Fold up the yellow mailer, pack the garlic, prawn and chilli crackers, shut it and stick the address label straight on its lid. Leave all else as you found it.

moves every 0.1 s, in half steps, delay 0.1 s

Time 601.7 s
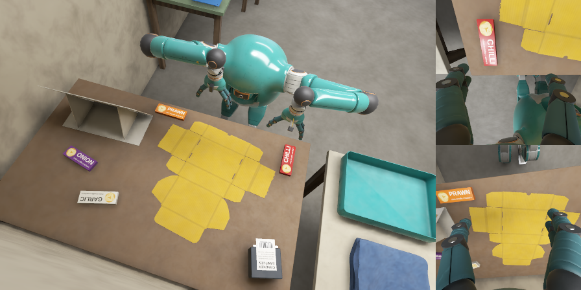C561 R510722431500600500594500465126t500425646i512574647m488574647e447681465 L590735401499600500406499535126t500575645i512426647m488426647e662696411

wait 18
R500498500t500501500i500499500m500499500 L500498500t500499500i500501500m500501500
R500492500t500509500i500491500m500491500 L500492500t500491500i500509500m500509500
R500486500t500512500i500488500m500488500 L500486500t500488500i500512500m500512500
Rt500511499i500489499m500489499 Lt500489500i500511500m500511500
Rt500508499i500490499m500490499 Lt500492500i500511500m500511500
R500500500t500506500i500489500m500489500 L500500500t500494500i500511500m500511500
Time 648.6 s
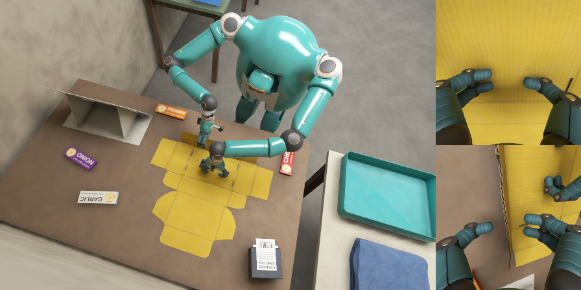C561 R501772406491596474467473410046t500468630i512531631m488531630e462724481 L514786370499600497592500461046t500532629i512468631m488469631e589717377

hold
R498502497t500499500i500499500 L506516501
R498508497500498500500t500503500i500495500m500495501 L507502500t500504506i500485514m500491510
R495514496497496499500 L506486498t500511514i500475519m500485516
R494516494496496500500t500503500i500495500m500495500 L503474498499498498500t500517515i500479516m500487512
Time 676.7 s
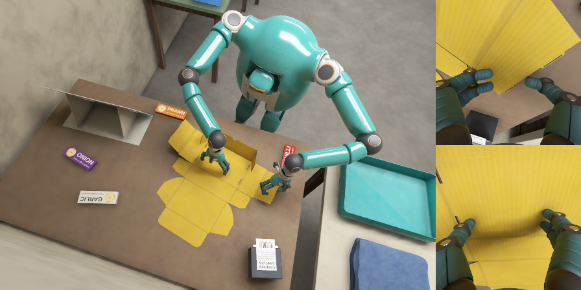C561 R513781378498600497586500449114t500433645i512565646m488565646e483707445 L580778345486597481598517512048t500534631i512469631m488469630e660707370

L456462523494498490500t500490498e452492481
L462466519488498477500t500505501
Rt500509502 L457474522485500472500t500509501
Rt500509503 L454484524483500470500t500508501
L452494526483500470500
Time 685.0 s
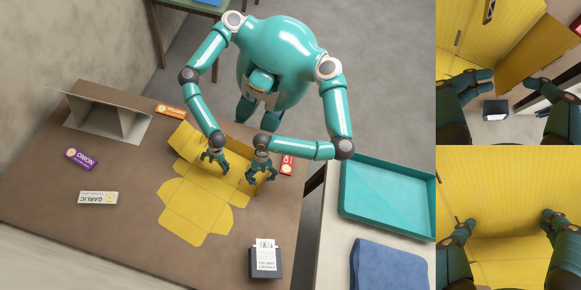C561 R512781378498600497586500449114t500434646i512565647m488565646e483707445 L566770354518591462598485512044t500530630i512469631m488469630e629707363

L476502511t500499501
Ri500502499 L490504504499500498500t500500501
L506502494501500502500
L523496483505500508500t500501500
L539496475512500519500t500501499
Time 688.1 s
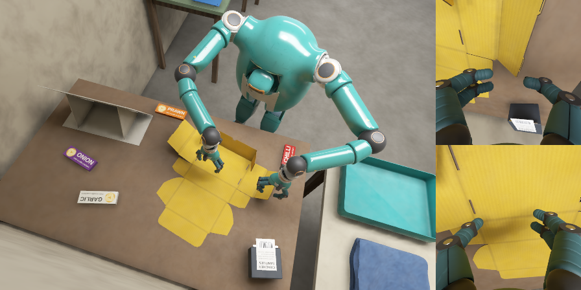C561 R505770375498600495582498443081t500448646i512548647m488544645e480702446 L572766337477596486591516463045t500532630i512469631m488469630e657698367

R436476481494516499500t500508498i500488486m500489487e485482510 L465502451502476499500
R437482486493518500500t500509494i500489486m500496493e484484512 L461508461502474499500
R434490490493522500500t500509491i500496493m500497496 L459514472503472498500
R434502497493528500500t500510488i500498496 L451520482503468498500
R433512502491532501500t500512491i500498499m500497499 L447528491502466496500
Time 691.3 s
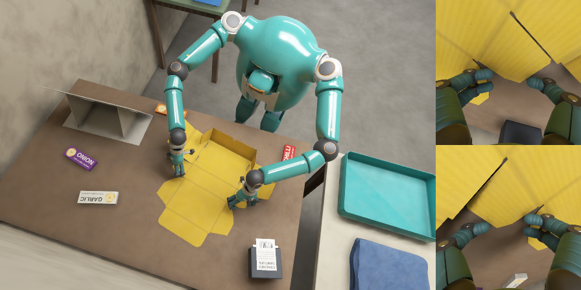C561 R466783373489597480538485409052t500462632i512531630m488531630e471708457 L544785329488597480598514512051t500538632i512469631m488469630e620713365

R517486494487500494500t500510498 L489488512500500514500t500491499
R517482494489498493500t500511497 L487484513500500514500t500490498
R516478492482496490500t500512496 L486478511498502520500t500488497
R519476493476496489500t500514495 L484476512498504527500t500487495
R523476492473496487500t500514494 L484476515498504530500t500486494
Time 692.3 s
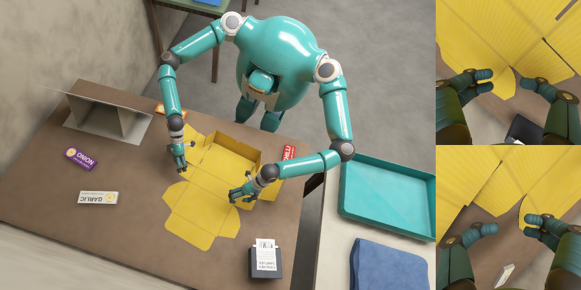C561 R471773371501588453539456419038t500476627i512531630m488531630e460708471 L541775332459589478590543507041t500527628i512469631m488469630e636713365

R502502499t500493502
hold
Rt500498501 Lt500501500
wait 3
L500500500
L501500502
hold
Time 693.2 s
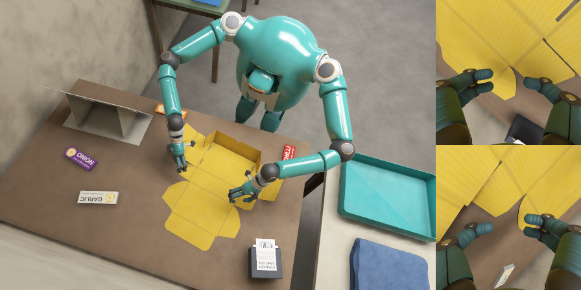C561 R471773371501588453539456419046t500468629i512531630m488531630e460708472 L541775332459588478590543507045t500532629i512469631m488469630e636713365

hold
hold
R517506494509486506500 L513506494501498494500
R536510489519470514500e526484451 L525512487503496486500
R549510483524460520500 L535514480504494481500
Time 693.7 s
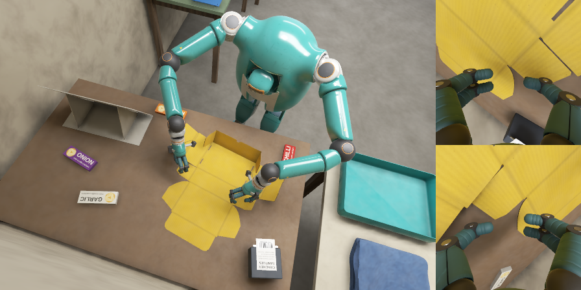C561 R474774371502590457546461420046t500468629i512531630m488531630e461708470 L543776332462590478591541508045t500532629i512469631m488469630e636713365

R552512481528454522500 L539516480503492479500
R558516483530452521500 L540522482504492476500e487488494
R557514481528454522500 L536524482506494475500e478490495
R555518482526458522500 L525528487504494476500
R552522481522466517500 L514532491504496481500
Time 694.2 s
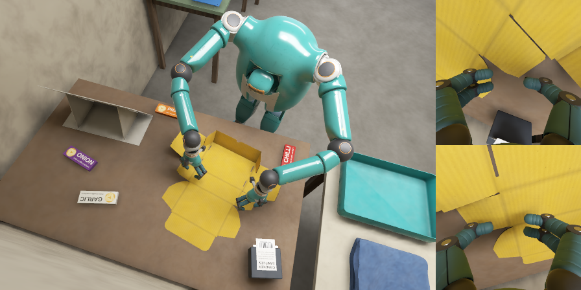C561 R488778366496598481581492442046t500468629i512531630m488531630e476705451 L553781327483596480597520515046t500532629i512469631m488469630e633711364

R541532486514480510500 L505534497503498486500
R526534488505490504500 L502524499
R513534494 L500512500
R505530497500500500500
R500522500i500501502 Lt500501502
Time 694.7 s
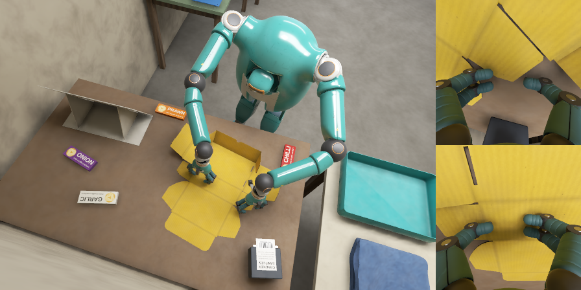C561 R496785363492599489589502454045t500468629i512529628m488531630e491708441 L555786326491598481598512517045t500531628i512469631m488469630e627712365

hold
Ri500503504m500500501
Ri500503505 Lt500502502
Rt500500502i500504506
Lt500503503
Rt500501502i500505506m500501501 L496508500
Ri500506507 L490508504500500504500
Rm500501501 L485508510500502507500t500503503
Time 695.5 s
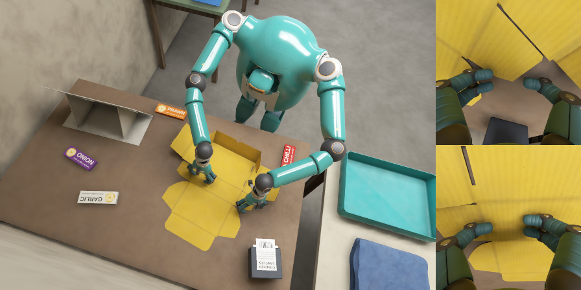C561 R496785363493599489589501454045t500467629i512529628m488531630e491709441 L555786326492598481598511517045t500531629i512469631m488469630e627712365

Ri500507507 L478508514500502507500
L477508512498502508500
Ri500508507 L483506511498502515500
L486504511497504525500t500498502
Ri500509507 L489504512496504531500
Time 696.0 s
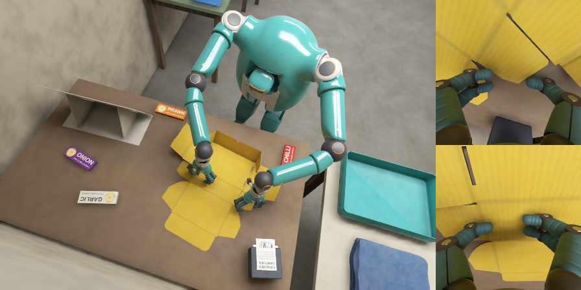C561 R496785363493599489589501454045t500468629i512529629m488531631e491708441 L552785327486597479597517515050t500536630i512469631m488469630e628713365

Ri500510508 L489504512497504533500t500495501
L489504512498504527500t500494501
Ri500511508m500500499 L488504510499504522500t500493501
Rt500501501i500512508 L486502511500502519500t500493500
Ri500513508 L485498510501502516500t500491499
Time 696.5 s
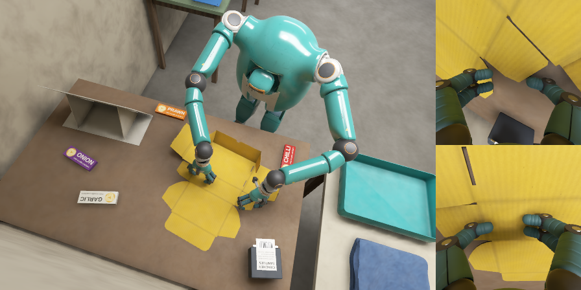C561 R496785363493599489589501454045t500468630i512529629m488531631e491708441 L552783328466591477592537510050t500537631i512469631m488469630e640714366

L483496511
Ri500514508 L482494509501500509500t500490498
Ri500515508 L484490508t500489497
Ri500516508 L484484508t500489496
Ri500517508 L482482509t500488496
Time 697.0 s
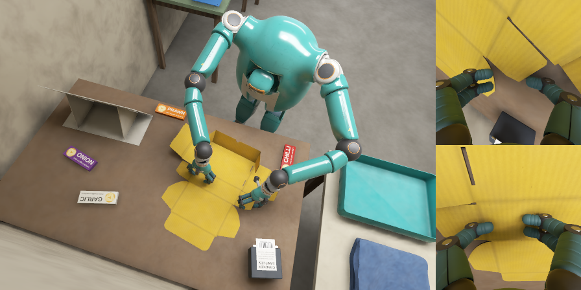C561 R496785363493599489589501454044t500468630i512528630m488531630e490708441 L552782328461589476590542508050t500536632i512469631m488469630e644714367

L478480509
Rt500499500i500518508 L474478512t500489497
Ri500517507 L483480506t500498499
Rt500499499i500517507 L494488502t500505501
Ri500517507 L499498498t500507501
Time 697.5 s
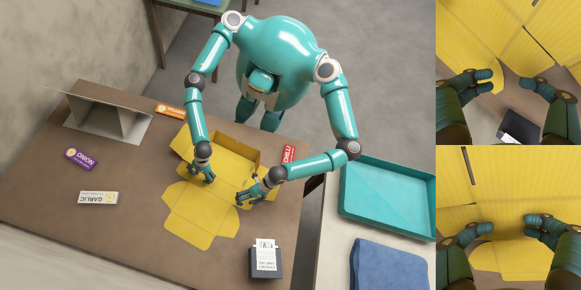C561 R496785363493599489589501454045t500468630i512530630m488531630e490708441 L548776330459588477590544508038t500525628i512469631m488469630e643712366

hold
Ri500518507
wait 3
Ri500519507
L500504496
hold
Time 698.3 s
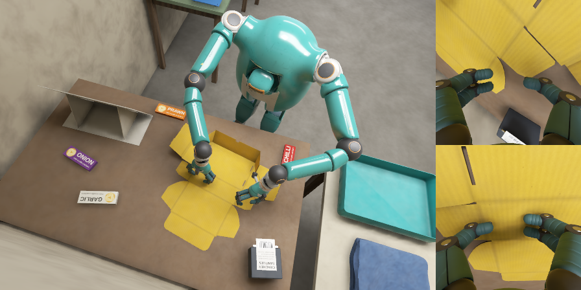C561 R496785363494599489589501454046t500468629i512530630m488531630e490708441 L548775330459588477589544509045t500532629i512469631m488469630e643712366

hold
hold
R503502501t500507500i500499503m500495500 L502502499500508500500
R506478501i500496501 L507504500502516499500
R528454503499500503500i500491499m500495500 L513502501502528499500
R549434510498496501500t500503500i500492498m500495500e482458505 L518500505502538499500
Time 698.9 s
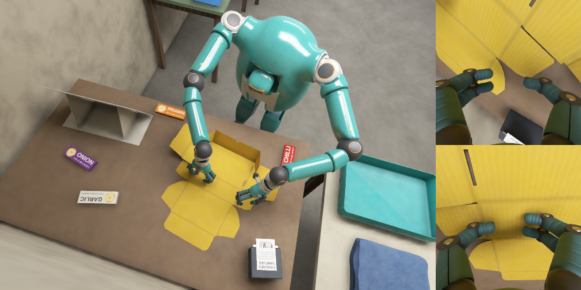C561 R496783363493599489589501454039t500473629i512531633m488528630e489707441 L549776330458589480590543504045t500532629i512469631m488469630e644712366

R572440516496494498500t500502500e486462504 L520504509503540501500
R586452519497494495500t500499500i500499499m500500501e493472500 L520508509503540501500
R594460521497492495500t500501498i500496498m500498499e502478496 L519508507502542499500
R598462523497492495500t500501500i500499500m500499500e507482493 L519508507502542499500
R599462522497492495500t500502499i500497499m500497499e514484489 L516506506502538499500
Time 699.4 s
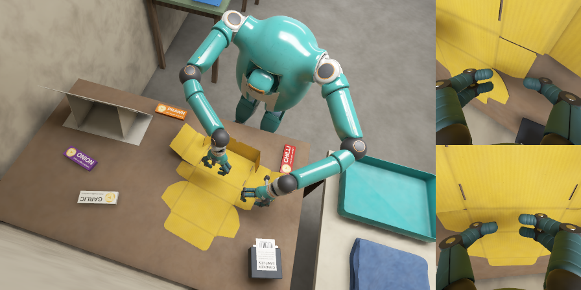C561 R516767367495599485591498459031t500475629i512523630m488524631e486698441 L554776332454589498585544471045t500532629i512469631m488469630e647711366

R600472524498490494500t500506498i500495498m500494498e521490484 L515514509502534499500
R601476526497488495500t500500501i500501501m500500501 L509520504502522499500
R603478527497488495500i500503501 L507528500502510499500
R601484528498490497500 L506528501
R597488526498490497500m500501500 L503520501
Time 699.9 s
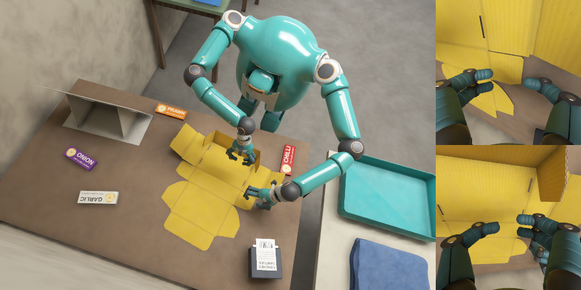C561 R544759374501598481594493468026t500477629i512521630m488521630e491695438 L557780334455589512575545452045t500532629i512469631m488469630e645713367

R586500524498490497500 L500512500
R567512519498492497500
R538520511
R512526504499498498500
R502520499
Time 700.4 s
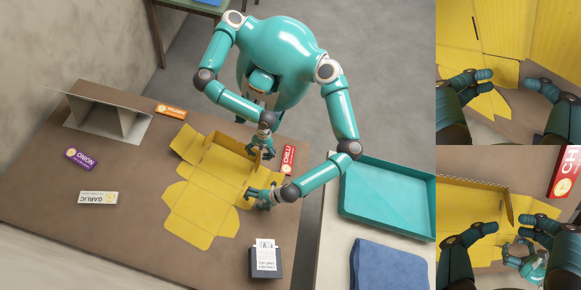C561 R564759379504598479596491475029t500476630i512523630m488522630e500696434 L557782334455589512575545452045t500532629i512469631m488469630e645714367

R500508500
hold
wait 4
L501500502
hold
L501500502
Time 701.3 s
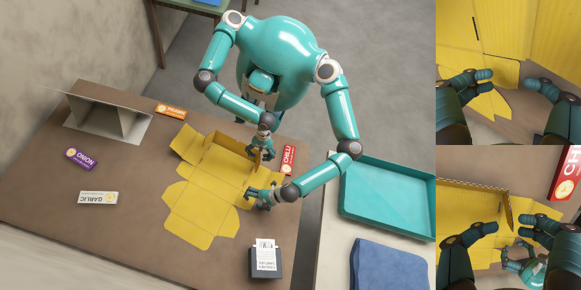C561 R564762379504598479596490476029t500476630i512523630m488522630e501698434 L557782334455589512575545452045t500532629i512469631m488469630e645714367

hold
hold
R502512499t500505500i500496500m500496500
R504522500t500506500i500495500m500495500
R504530500i500495500m500495500e508510497
R504532500t500503500i500495500m500495500
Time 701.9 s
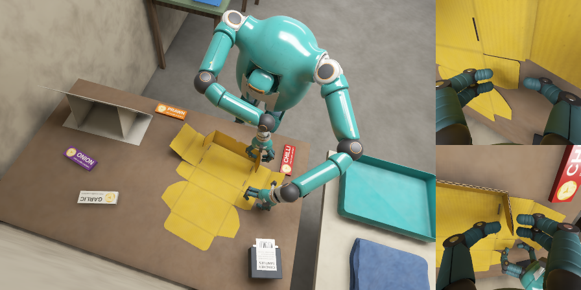C561 R564766379504598479596490475020t500481630i512519630m488518630e501699434 L557782334455589512575545452045t500532629i512469631m488469630e645714367

R503530501t500502500i500495500m500495500
R500526500t500502500i500495500m500495500
R500516500t500503500i500495500m500495500
R500506500t500504500i500495500m500495500
Rt500504499i500495500m500495500
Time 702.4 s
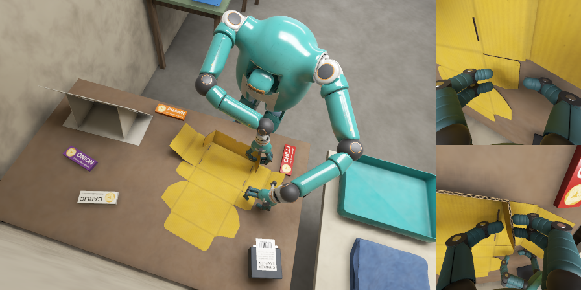C561 R565771379504598479596490476010t500485630i512512630m488512631e502702434 L557782334455589512575545452045t500532629i512469631m488469630e645714367

Rt500504499i500495500m500495500
Rt500504500i500495500m500495500
Rt500504500i500495500m500496500
Rt500499500i500499500m500499500
R500500500t500502498i500498498m500498498
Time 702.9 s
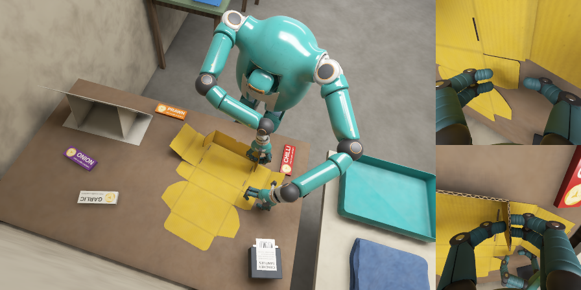C561 R565771379504598479596490475000t500489630i512507631m488506631e502702434 L557782334455589512575545452045t500532629i512469631m488469630e645714367

R498496501t500506495i500495496m500495496
R498488501t500508494i500493495m500494495
R498482501t500508495i500494496m500494496
R498478501i500494497
R498476501t500508496m500494497
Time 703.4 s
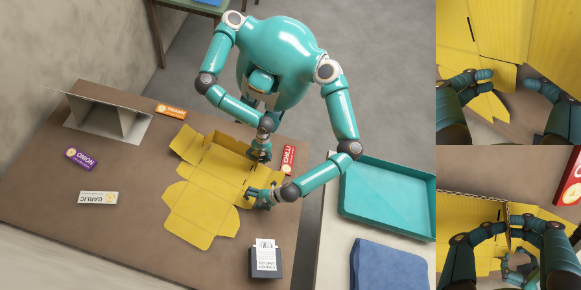C561 R564768379504598479596490475000t500490628i512506630m488506630e502701434 L557782334455589512575545452045t500532629i512469631m488469630e645714367

R498478501
R498482501i500494497
R498488501
R500494500
hold
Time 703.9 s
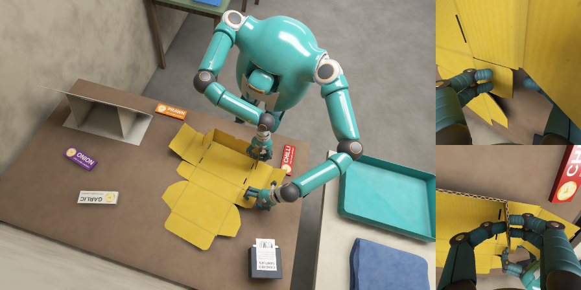C561 R564763379504598479596490475000t500490629i512506630m488506630e501698434 L557782334455589512575545452045t500532629i512469631m488469630e645714367

hold
hold
L492500505
L482500509
L475500513
L474502514
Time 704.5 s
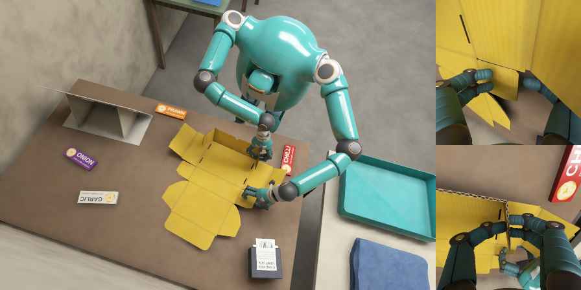C561 R564763379504598479596490475000t500490629i512506630m488506630e501698434 L555782336455589512575545452045t500532629i512469631m488469630e644715367

L477502512e483496496
L481500512
R500506500 L490496506
R502514499 L497496502
R502520499
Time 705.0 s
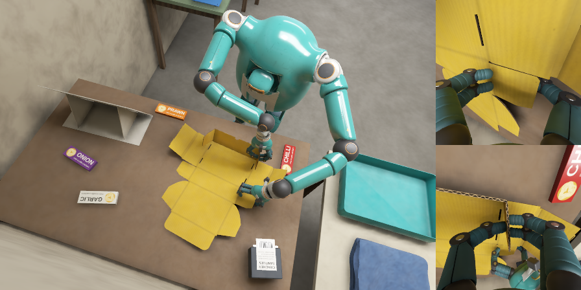C561 R564764379504598479596490475000t500490629i512506630m488506630e501698434 L550782338455589512576544452045t500532629i512469631m488469630e641714366

R502524499 L500496500
R502524499
R502522499
R502516499
R502510499
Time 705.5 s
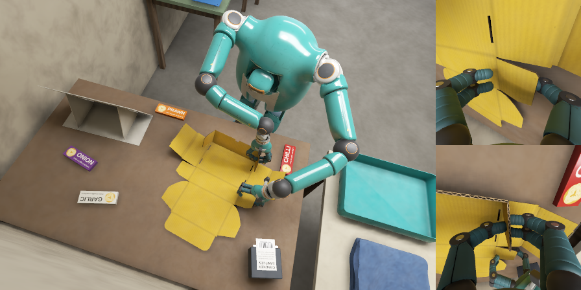C561 R564770379504598479596491475000t500490629i512506630m488506630e502702434 L550781338455589512575544452046t500532629i512469631m488469630e641714366

hold
Lt500500501
R500502500
hold
hold
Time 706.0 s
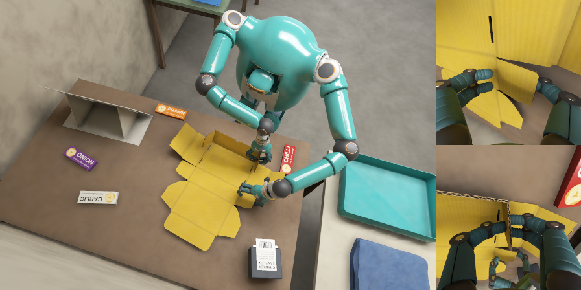C561 R565771379504598479596491475000t500490629i512506630m488506630e503703434 L550781338455589512575545452046t500533630i512469631m488469630e641714366

Lt500500499
hold
Lt500499499
L500498500t500499499
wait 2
L500498500
hold
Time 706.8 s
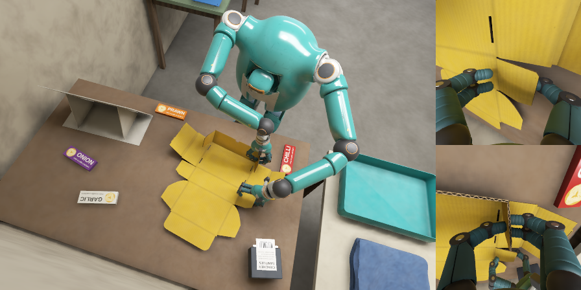C561 R565771379504598479596491475000t500490629i512506630m488506630e503703434 L550781338455589512575545452046t500533629i512469631m488469630e641714366

hold
R500500500500500500500t500504497i500496498m500496498 Lt500499499
Rt500499500i500499500m500499500
Rt500498500i500501500m500501500
Rt500497500i500503500m500503500 Lt500499500
Rt500497500i500504500m500505500
Rt500493500i500510500m500510500
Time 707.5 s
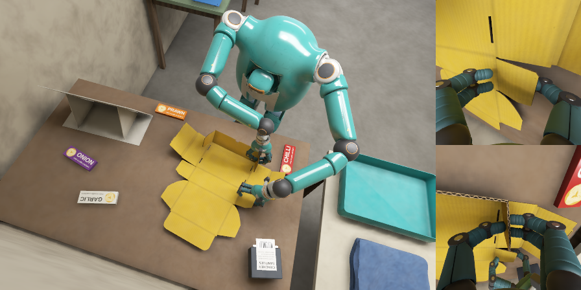C561 R565771379504598479596491475003t500487629i512508631m488508631e503703434 L550781338455589512575545452046t500532629i512469631m488469630e641714366

Rt500485500i500517500m500517500 Lt500500501
Rt500482500i500519500m500519500
Rt500487500i500515500m500515500
Rt500494500
hold
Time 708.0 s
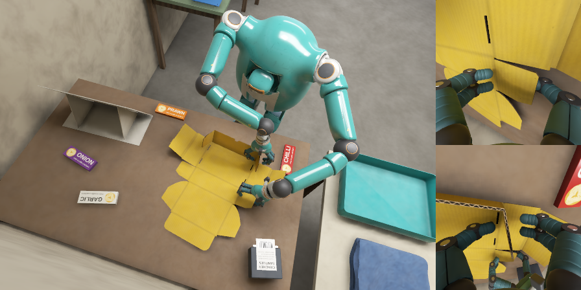C561 R565771379504598479596491475040t500470629i512527631m488527631e503703434 L550781338455589512575544452046t500532630i512469631m488469630e641714366

hold
hold
hold
R498494501 Lt500500501
R498484501
R496470500
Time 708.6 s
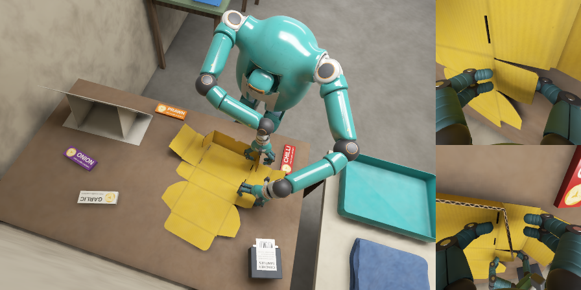C561 R565771379504598479596491475046t500468629i512531631m488531631e502702434 L550781338455589512575544452046t500532630i512469631m488469630e641714366

R490454499
R475452497503502501500
R451464493507506503500
R426484492509510504500e465480512
R408504489509514504500
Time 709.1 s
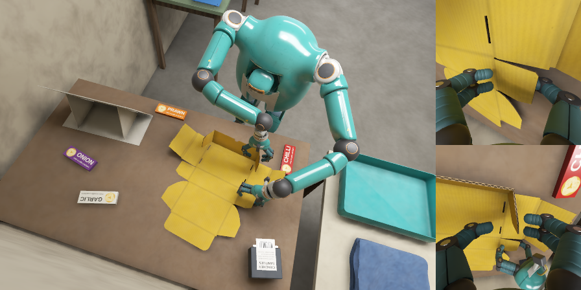C561 R559760378503598481596492473046t500468629i512531631m488531631e498697435 L550781338455589512575545452046t500533631i512469631m488469630e641714366

R401516489512514504500
R400522492512512504500
R401528497509512504500
R402534503508510502500
R404536509508508502500
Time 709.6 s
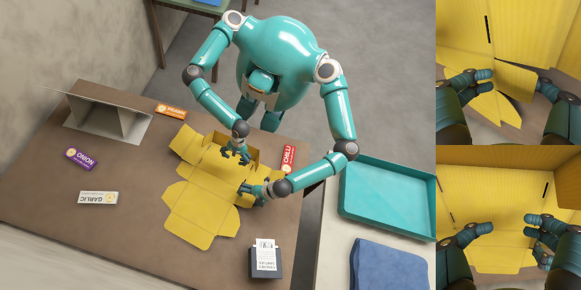C561 R532764377498600491592498461046t500468629i512531631m488531631e488697440 L550781338455589512575544452046t500533631i512469631m488469630e641714366

R405538510506508501500e463510528
R408542508506508501500 Lt500500499
R415546509506506501500
R438552506506504501500
R464552504
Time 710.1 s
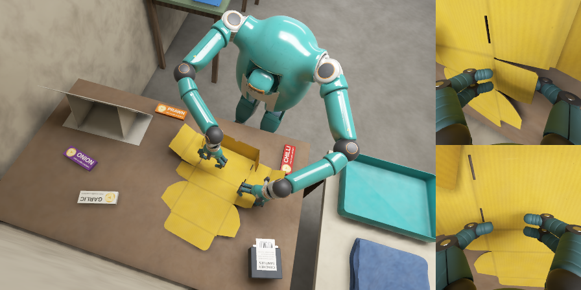C561 R507775380497600498589501455046t500468629i512531631m488531631e479702447 L550781338455589512575544452046t500533631i512469631m488469630e641714366

R488548503
R498540501
R500526500 L498492501498502501500
R498516501 L494482502496502500500
R498516501501502502500i500502502 L487472506489500502500t500499500
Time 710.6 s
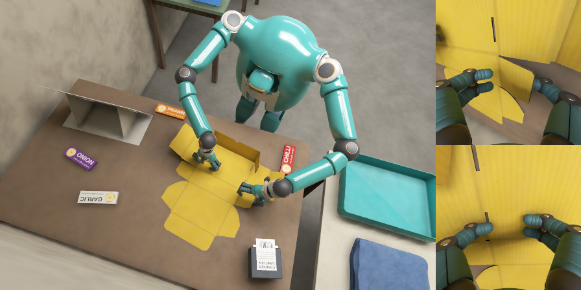C561 R503785380497600498589502454045t500468629i512530629m488530629e480707448 L550780339455589511575545451047t500533630i512469631m488469630e641714366

Rt500500501 L479462511484498505500
Ri500502503m500502502 L470460516483498506500
Ri500503504m500502503 L463466521480500506500t500499500
Rt500500502 L458474524483500503500
Ri500504504m500503503 L454484524491500501500
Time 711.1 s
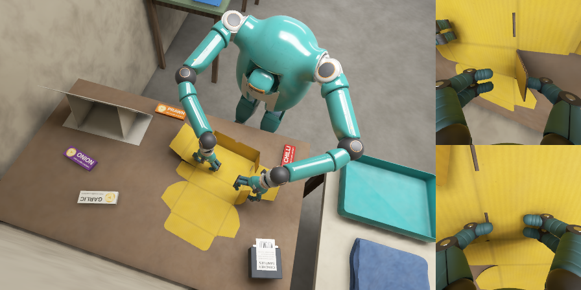C561 R503785380497600498589502454045t500468629i512530629m488530629e480708448 L544772342452587498574540445047t500533631i512469631m488469630e643710365

Ri500504504m500503503 L451494524497498499500
L451504524498498497500
Ri500505504m500504503 L454514524t500498500
L455522522498500497500
Ri500505505 L467530516500500500500
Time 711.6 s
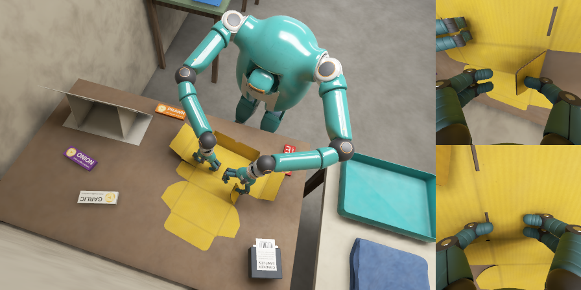C561 R503785380497600498589501454045t500468629i512530629m488530630e480708448 L532771349453588493575536444047t500533631i512469631m488469630e633712365

Rm500504503 L483532506504502510500
Ri500506505 L496538500507504515500
L500540500510506515500
Rm500505503 L499530498507504512500t500501500
Ri500507505
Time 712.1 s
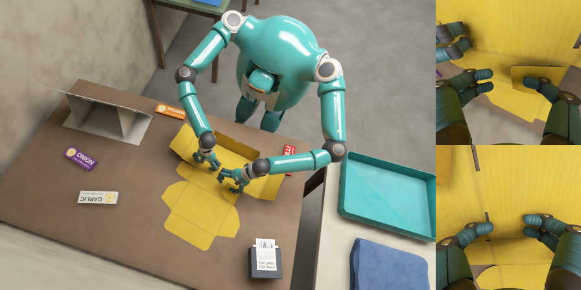C561 R502785380498600498589501454045t500468630i512530630m488530630e480708448 L527780352446584499570544444044t500531631i512469631m488469630e631719367

Rt500499501 L501488497497498495500t500502501e495480492
Rm500505503 L500444496490494480500t500503501
Ri500507505 L504404491485490472500
Ri500508505 L515394486481488467500t500501500
L515420486485488472500t500500499
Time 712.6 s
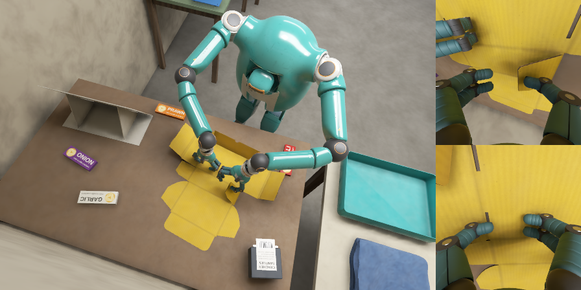C561 R502785380498600498589501454045t500468630i512530630m488531631e479707448 L528767351458590489578530445047t500533631i512469631m488469630e626706363

Rt500498501m500506503 L506462491493494485500t500499499
Lt500499499
Ri500508505 L500500496
hold
Rt500498500
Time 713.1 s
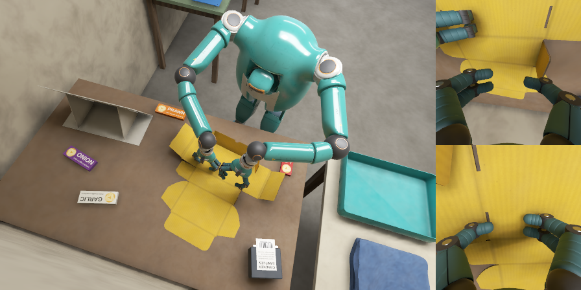C561 R502785380498600498589501454045t500468630i512530630m488531631e479707448 L530759349467593483582519446046t500532630i512469631m488469630e624702363

Ri500509505m500506502
hold
hold
Ri500509505 L498504497
hold
L498504497
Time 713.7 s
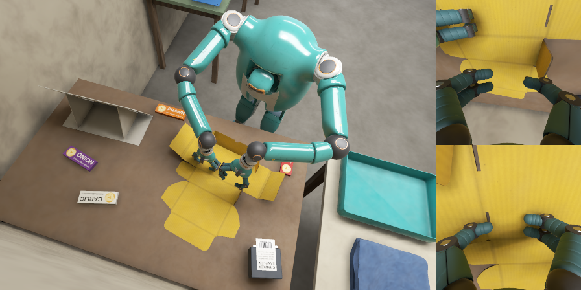C561 R502785380498600498589501454047t500467630i512531630m488531631e479707449 L530759349467593483582519446046t500532630i512469631m488469630e624702363

Ri500509505
Rt500500501i500510505
R498514501 L500500500t500497500i500504500m500504500
R489490498501500502500 L498498515502502496500t500491500i500505500m500505500
R476462492499500498500i500505503m500503501 L493494538502504492500t500493500i500505500
R448446485491500489500t500503500i500495498m500496499 L488488567504506488500i500505500m500505500
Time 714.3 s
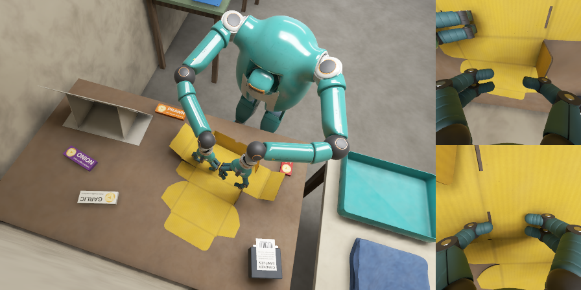C561 R501783380498600498589501454053t500467631i512538634m488535632e477706449 L530759351469594484582518446037t500527630i512473631m488473630e622702362

R424448482485500481500t500506498i500488495m500491497 L483484589506506487500t500498499i500504500m500504500
R408466482485500472500t500500499i500495498m500497499 L477488598506508487500t500498498i500503499m500503499
R409480484482500469500t500500499i500499501m500498500e469506534 L474494597504508488500t500500499i500502500m500502500
R422502497480498465500t500497501i500502500m500502500e472520539 L467500594504508491500t500499499i500504499m500503499
R440518510480498465500t500499500m500501500 L460504594503508493500t500493497i500508497m500508498
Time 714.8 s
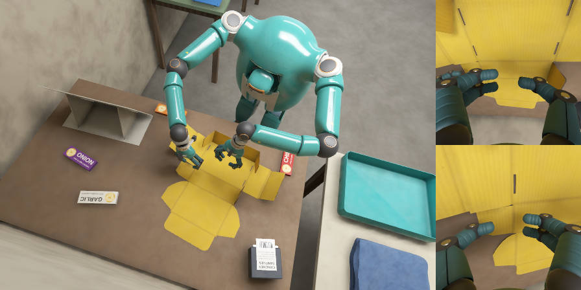C561 R482773375518597486587478456044t500469629i512530631m488530631e470704457 L525756373477597489580512441029t500524629i512477630m488477630e612701364

R461532513486500474500t500499500 L456504592502508496500t500499500i500501500m500501500
R480536510490500485500 L456506592502508499500t500502501i500497501m500498501e431502525
R495530503496500493500 L458508588502508499500t500504503
R498522501 L460512582502508499500
R500512500 L465518572501506497500t500501501
